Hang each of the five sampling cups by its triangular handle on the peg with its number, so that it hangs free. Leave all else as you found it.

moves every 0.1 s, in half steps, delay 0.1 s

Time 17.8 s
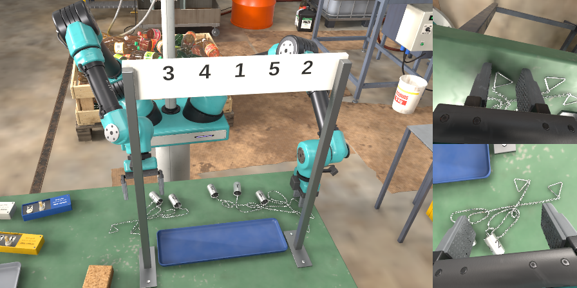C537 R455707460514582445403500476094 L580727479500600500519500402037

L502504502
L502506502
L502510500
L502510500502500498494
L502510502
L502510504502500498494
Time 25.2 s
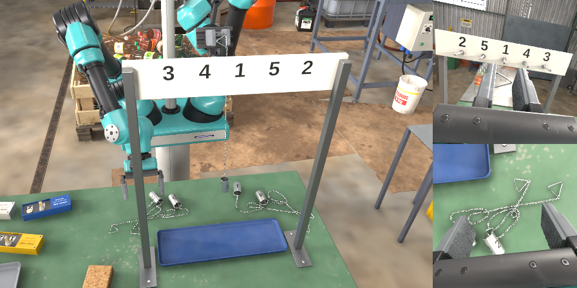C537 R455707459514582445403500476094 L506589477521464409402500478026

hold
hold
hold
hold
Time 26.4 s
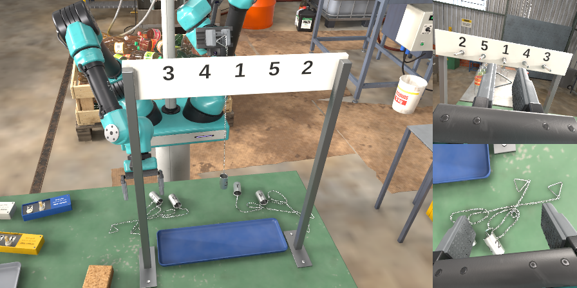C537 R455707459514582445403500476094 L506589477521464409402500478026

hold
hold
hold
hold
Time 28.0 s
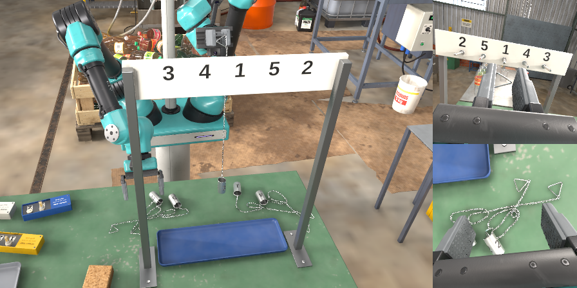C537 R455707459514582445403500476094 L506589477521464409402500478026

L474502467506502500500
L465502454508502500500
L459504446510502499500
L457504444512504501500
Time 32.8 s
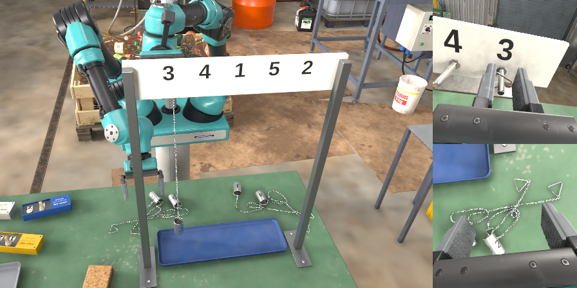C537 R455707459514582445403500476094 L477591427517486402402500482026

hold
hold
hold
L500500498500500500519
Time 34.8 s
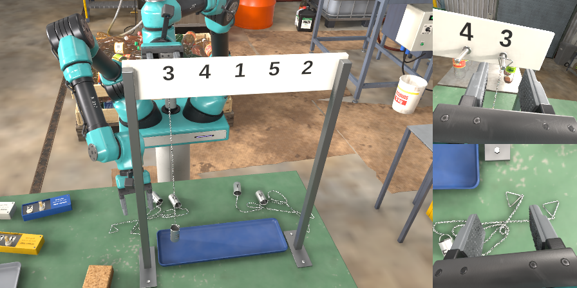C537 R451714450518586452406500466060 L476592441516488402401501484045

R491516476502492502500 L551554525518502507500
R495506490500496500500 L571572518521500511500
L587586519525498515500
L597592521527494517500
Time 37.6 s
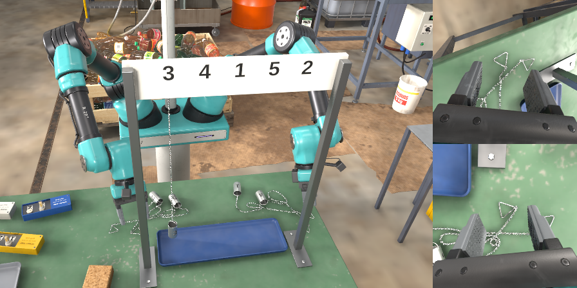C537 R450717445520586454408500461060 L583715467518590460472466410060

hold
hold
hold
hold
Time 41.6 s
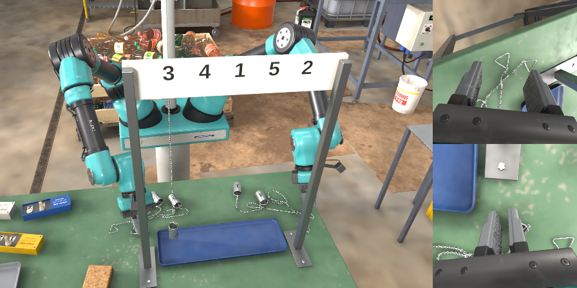C537 R455724441521586454409500459013 L583716466518590461473466410060

hold
hold
L500500500
hold
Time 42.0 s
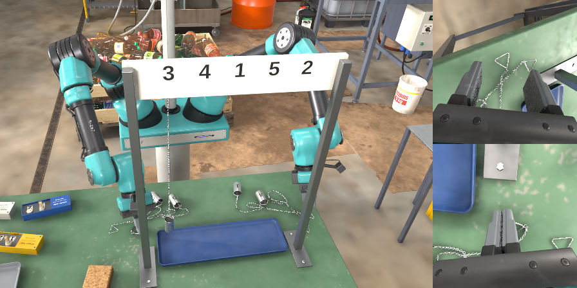C537 R455724441520587455409500459001 L583716466518590461473466410060

hold
hold
hold
R502504502
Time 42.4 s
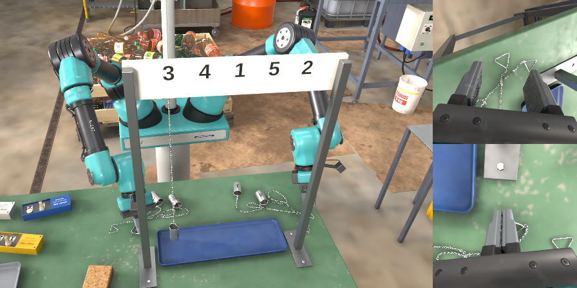C537 R455724441521587455409500459001 L583716466518590461473466410060

R502498502500500500500
R498490498500510500500
R494482494500522500500
R490486493500536500500
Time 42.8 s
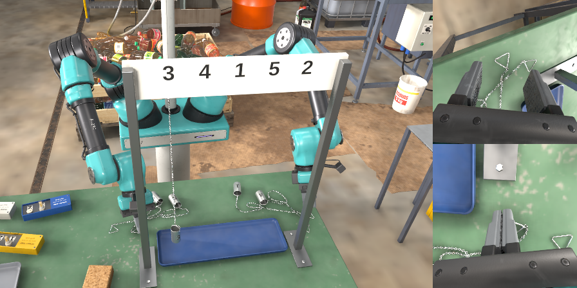C537 R455723440518587454407500464001 L583716466518590461473466410060

R485494491500548500500
R483498489500558500500
R481498487500566502500
R481496487500574502500
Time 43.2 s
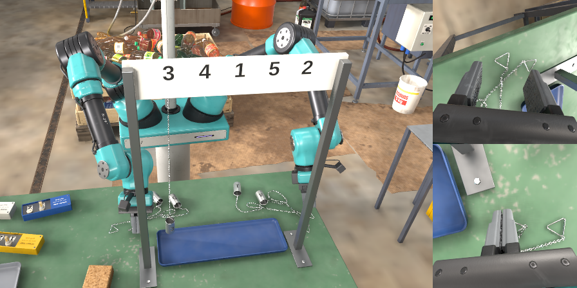C537 R451722438500587450400501500001 L583716466518590461473466410060

R477496485500576502500
R477498485500576502500
R479502485500576500500
R481506487500572500500
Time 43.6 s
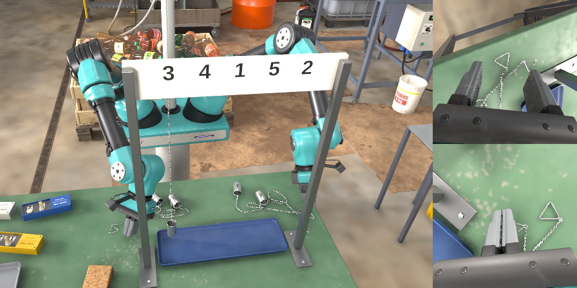C537 R447721435474587458415500553001 L583716466518590461473466410060

R481512487500566502500
R483514491500552502500
R490514495500532500500
R496508498500516500510
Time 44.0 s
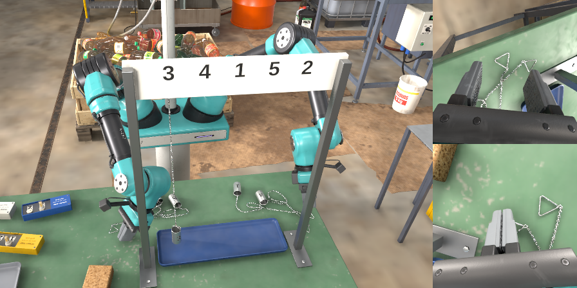C537 R444723433459587472444500583001 L583716466518590461473466410060

R500504498500506502509
hold
R500500500
R500494500500498498500
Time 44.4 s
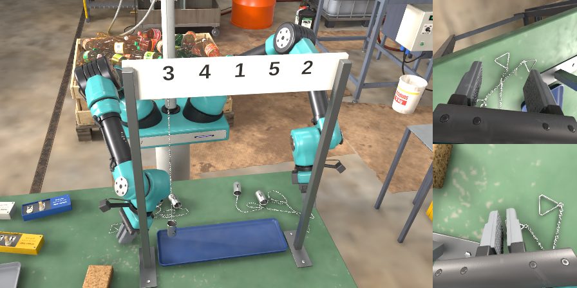C537 R443724433456586475450500587010 L583716466518590461473466410060

R500484500498498498500
R500476500500492498540
R502474502506482496540
R502480506514468493540
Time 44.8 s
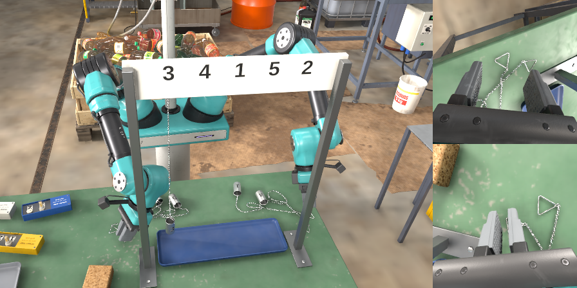C537 R443721433458587473447501585013 L583716466517590461473466410060

R504492508520454491538
R504498508523446489500
R505500510523444489500
R507500510521442487500
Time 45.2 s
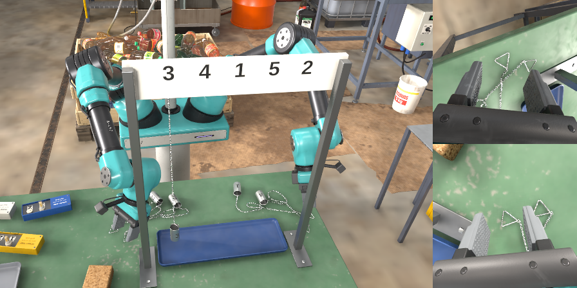C537 R444719434472593475424495564049 L583716466517590461473466410060

R507500510519442487500
R504500508517442487500
R504500508513446485500
R502500506511454487500
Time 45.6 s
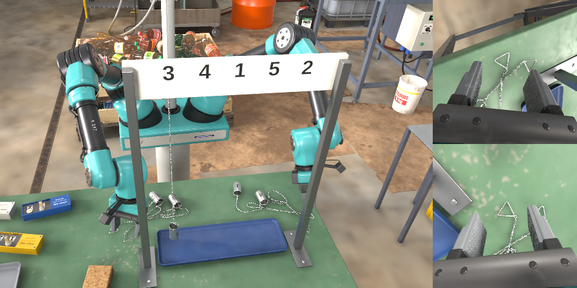C537 R446719436491598481403496525060 L583716466517590461473466410060

R502500504507468490500
R502502504504482494500
hold
hold
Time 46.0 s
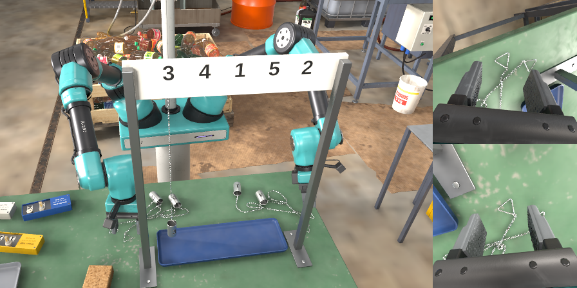C537 R446719437503599486400503499060 L583716466517590461473466410060

hold
hold
hold
hold
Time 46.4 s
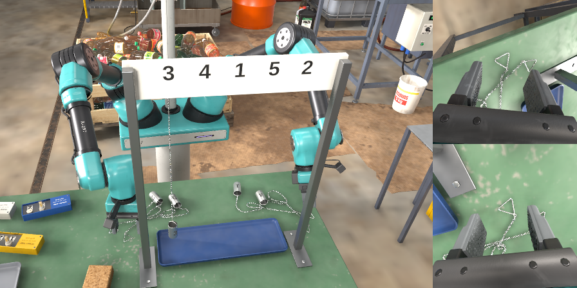C537 R446719437503599486400503499060 L583716466518590461473466410060

hold
hold
R500502496504500500478
R500504494506498502500
R499514490512498503500
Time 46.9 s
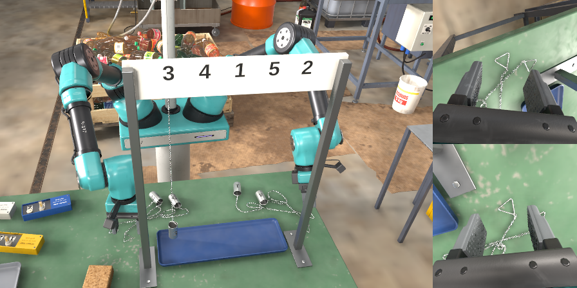C537 R446719437503599487400503499056 L583716466518590461473466410060

R499522486516498503500
R497532488514498503500
R500534494510500503500
R500530498506500502500
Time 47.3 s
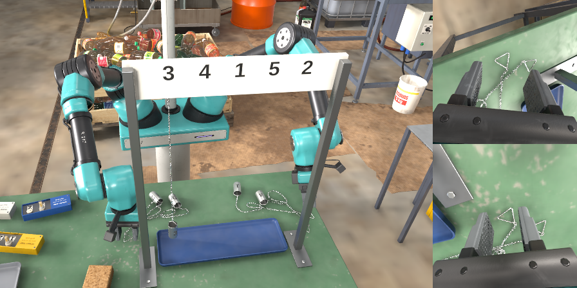C537 R446723435501600496400501498038 L583716466518590461473466410060

R500518500
hold
hold
R498510500500500500494
hold
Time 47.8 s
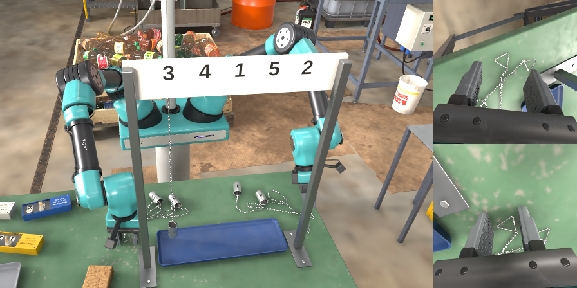C537 R446727435500600499400500498038 L583716466518590461473466410060

hold
R500510500498500500494
hold
R500510500500500500494
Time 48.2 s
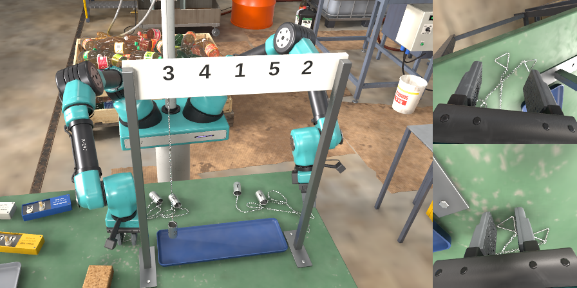C537 R446727435500600500400500498029 L583716466518590461473466410060

hold
R500510500498500500494
hold
hold
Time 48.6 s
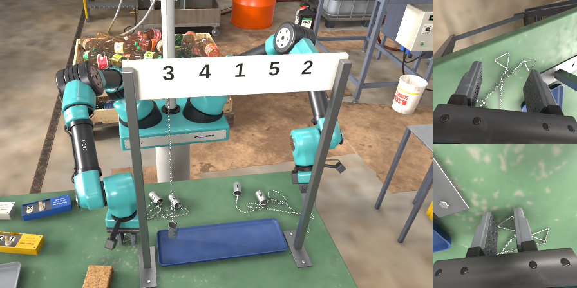C537 R446727435500600500400500498026 L583716466518590461473466410060

R502496502494498500500
R502478504488498501500
R506446508476498501500
R513418513466496502500
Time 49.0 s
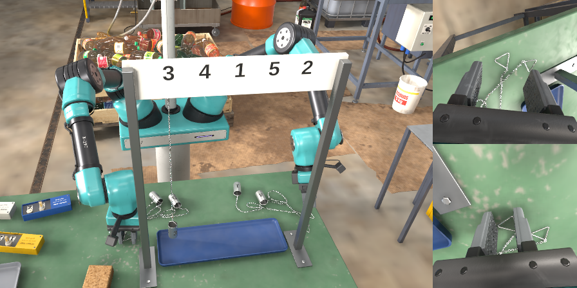C537 R446725435500600495400500497026 L583716466517590461473466410060

R521390523454494503500
R524376533446492503500
R526364543442492501500
R527366549442492499500
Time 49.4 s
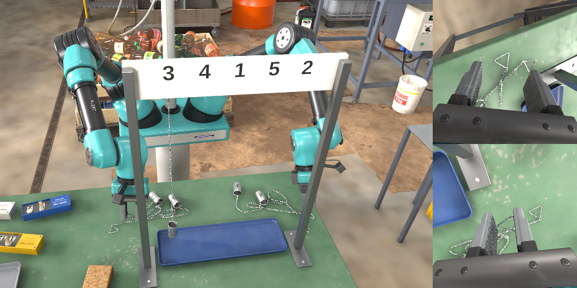C537 R450703440499593463400496494026 L583716466517590461473466410060

R525374553444490497500
R521388553448490497500
R521390557450488497500
R519392559452488497500
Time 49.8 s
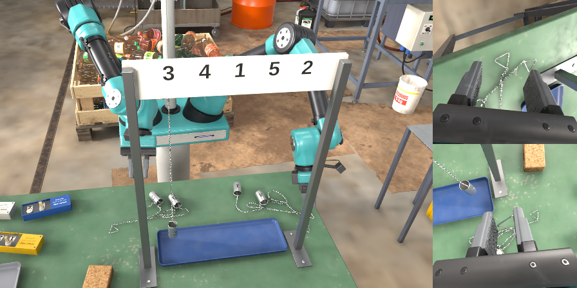C537 R454679449503572431401494489026 L583716466517590461473466410060

R515388561452488495500
R516384563450490493500
R513384561449492491500
R511380557447494487500
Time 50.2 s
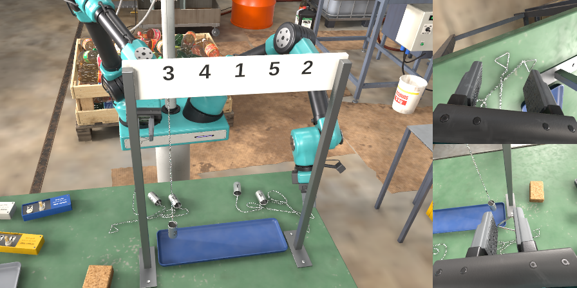C537 R458655463513542410402493482026 L583716466517590461473466410060

R508386544447496487500
R505398526453500487500
R502418508461504486500
R500430502469506488500
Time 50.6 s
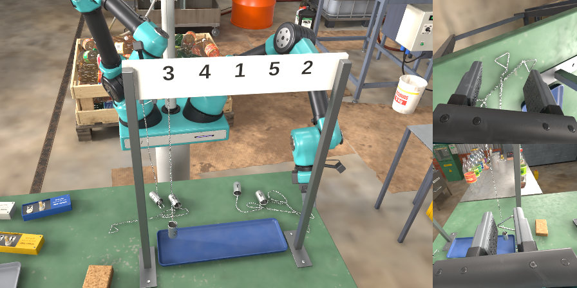C537 R461627474519501402402495481026 L583716466517590461473466410060

R502436498477506489500
R516438493485504491500
R535442486492500494500
R569442480496498498500
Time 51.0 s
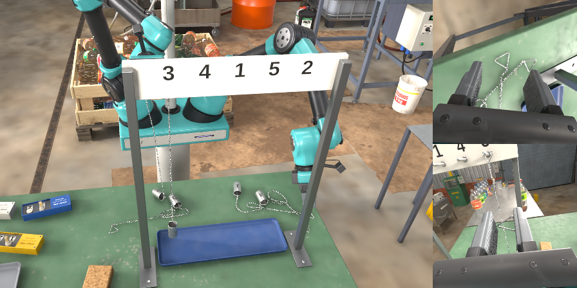C537 R462613474515482403401501484026 L583716466518590461473466410060

R597442473498496500500
R614440470
R618442467500496502500
R620452467
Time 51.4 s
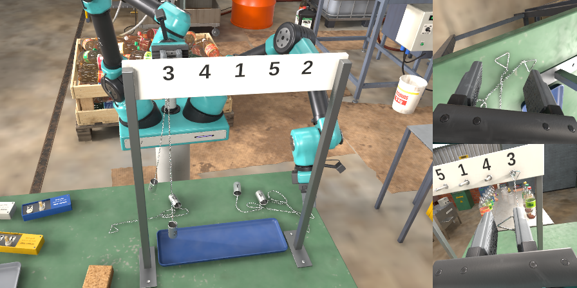C537 R481600469517480403402501483026 L583716466518590461473466410060

R622460467502498502500
R618474469502498504500
R620486469504498504500
R618496467504500504500
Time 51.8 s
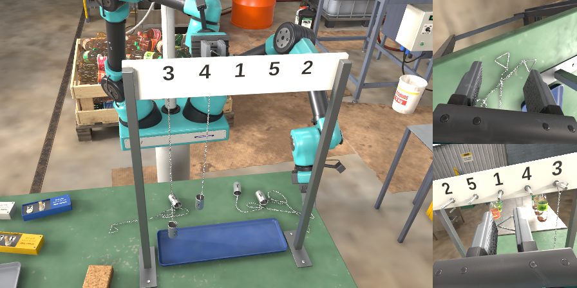C537 R504591463518482403402500482026 L583716466518590461473466410060

R618498467504500502500
R618502467
R606502470502502500500
R581502477500502498500
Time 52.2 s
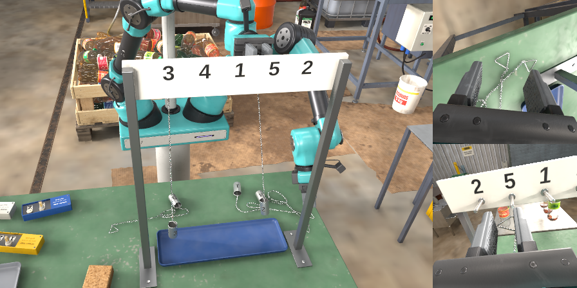C537 R533590455519486403402499481026 L583716466518590461473466410060

R553500487
R522498493
R506502498500502500500
hold
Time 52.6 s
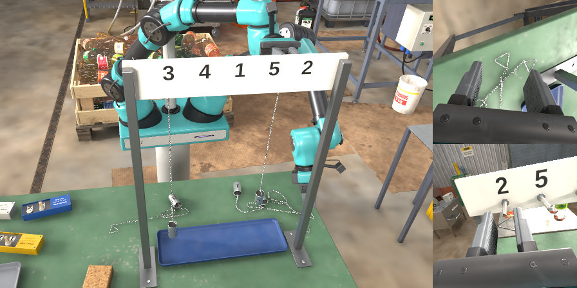C537 R545590452517486402402500482026 L583716466518590461473466410060

R500500500500500500500
hold
hold
hold
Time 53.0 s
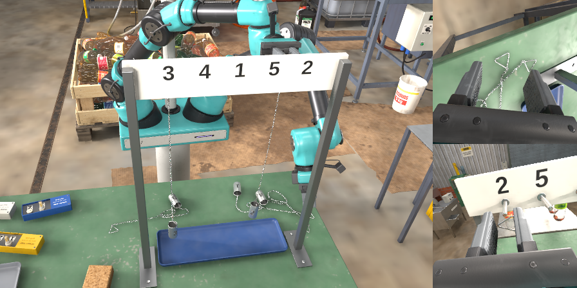C537 R546590452517486402401500483026 L583716466518590461473466410060

R504500496
R508498492
R507498488
R507498486
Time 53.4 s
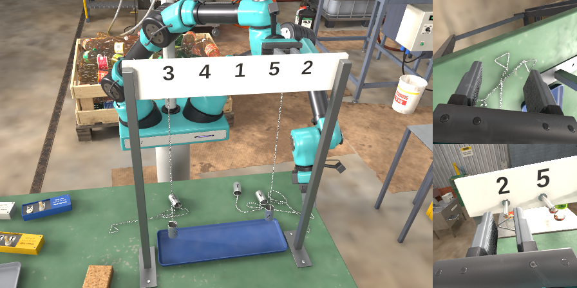C537 R546590451517486402401500483026 L583716466518590461473466410060

R507500482
R505500480
R503500480
R503500480
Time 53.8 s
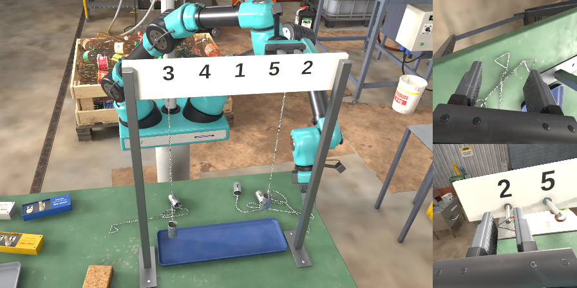C537 R548590447517486402401500483026 L583716466518590461473466410060

R503500482
R505502482
R503500482498500498500
R503502482
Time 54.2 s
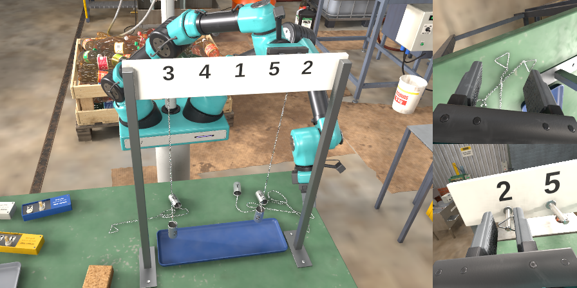C537 R548590443517487402401500483026 L583716466518590461473466410060

R503502484
R501502490
R502504494
R500500498
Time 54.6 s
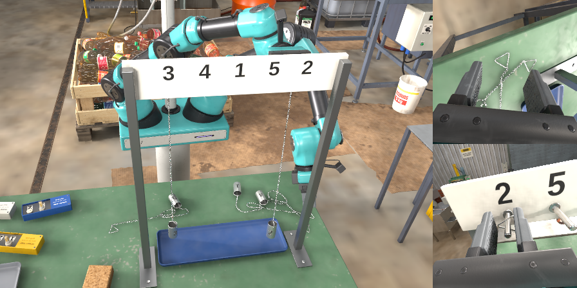C537 R549591440517486402401500483026 L583716466518590461473466410060

hold
hold
hold
hold
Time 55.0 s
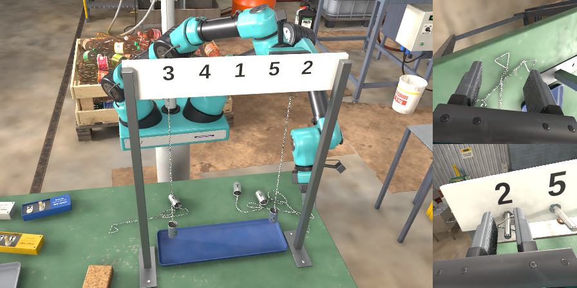C537 R549591440517486403401500483026 L583716466518590461473466410060

R500500500500500500519
hold
hold
hold
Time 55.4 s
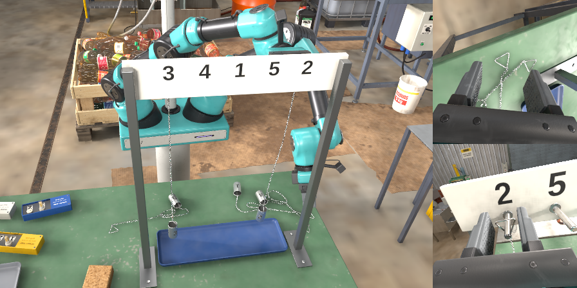C537 R549591440517485403401500483039 L583716466518590461473466410060

hold
hold
hold
hold
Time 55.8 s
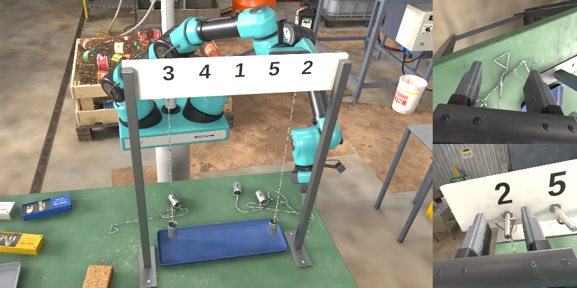C537 R549591440517486403401500483045 L583716466518590461473466410060

R499500510
R495500526
R491498549
R487502563502500502500
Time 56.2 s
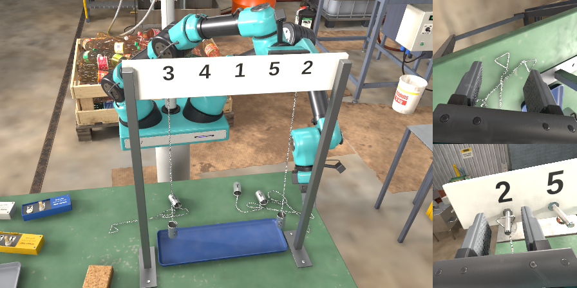C537 R549591442517485403401500483045 L583716466517590461473466410060

R480508565506496508500
R471520552511492513515
R458536528515492513500
R443554511517494513500
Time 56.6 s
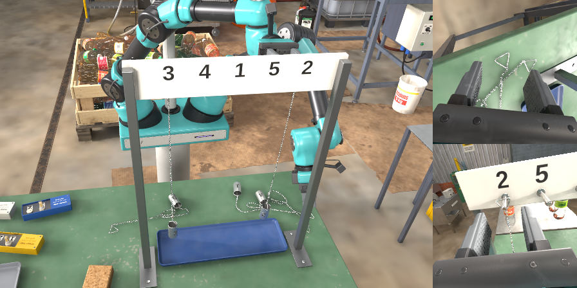C537 R544593455520490403402496480046 L583716466517590461473466410060

R424572496521496513500
R411582493525496513500
R403588491527498513500
R399588492527500511500
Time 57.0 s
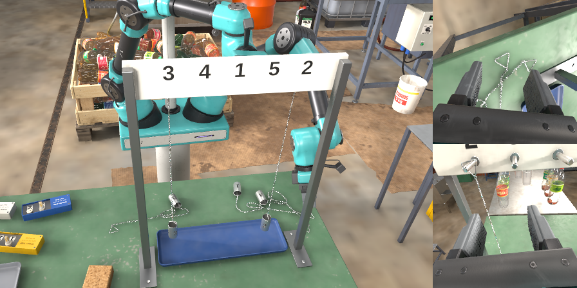C537 R529607456524506403404490475060 L583716466517590461473466410060

R397590490527502509500
R399590492526502507500
R399592492526504505500
R397590492526506503500
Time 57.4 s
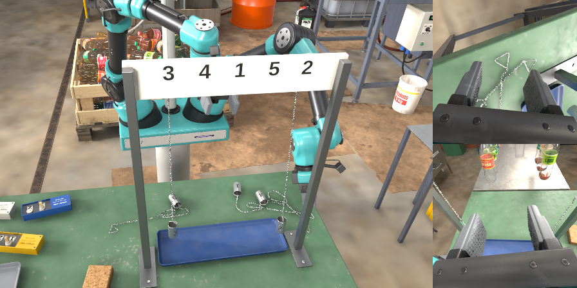C537 R507627454523526406404489473060 L583716466517590461473466410060

R399588492528508502500
R399590492528510502500
R401590492526510501500
R401590492526512499500
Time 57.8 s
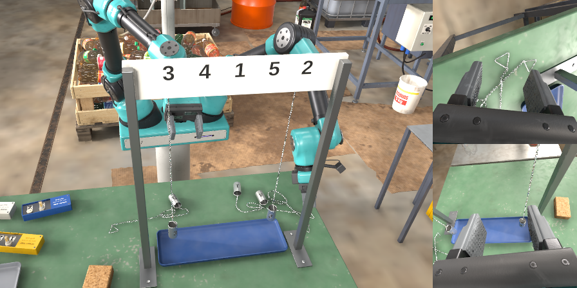C537 R485646452517544412403492477060 L583716466517590461473466410060

R399588492528512498500
R399588492528514498500
R399588492526516497500
R399592494526518495500
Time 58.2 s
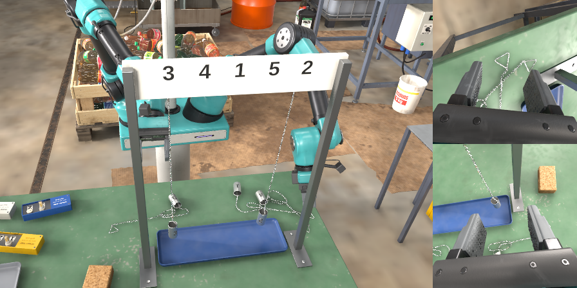C537 R463666450510561421401497485060 L583716466517590461473466410060

R405590493528518494500
R411588493528516494500
R426588494526514495500
R444590495524512493500
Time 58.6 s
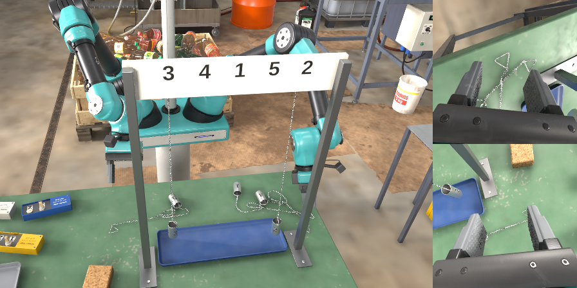C537 R442685448504575434400503498060 L583716466518590461473466410060

R468590498526510493500
R482586499526508493500
R494576500522506493500
R496560500516504493500
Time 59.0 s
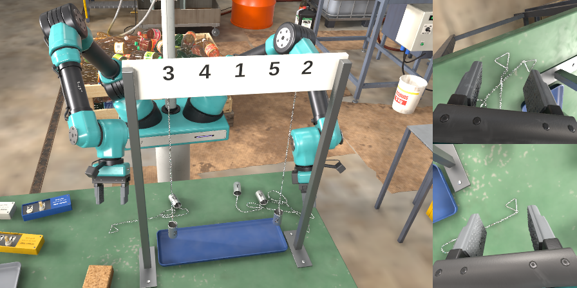C537 R434703448504585447400508506060 L583716466518590461473466410060

R500544500512502495500
R500526500506502498500
R500512500
hold
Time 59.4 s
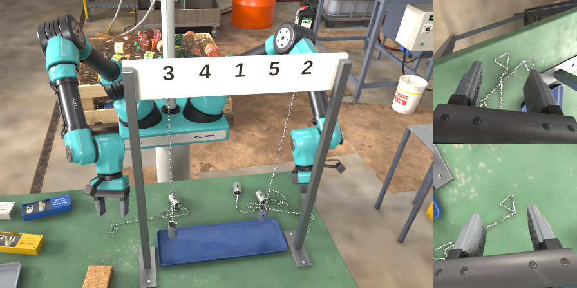C537 R434715448506590457401511510060 L583716466518590461473466410060

hold
hold
hold
hold
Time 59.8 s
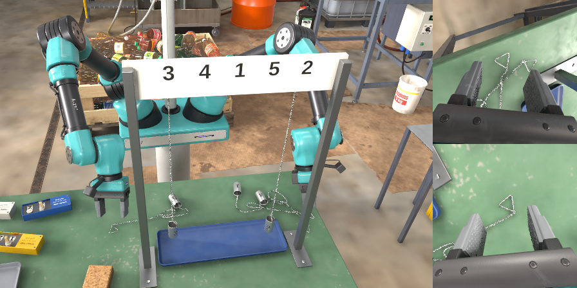C537 R433715448506590457401511510060 L583716466518590461473466410060

hold
hold
hold
hold
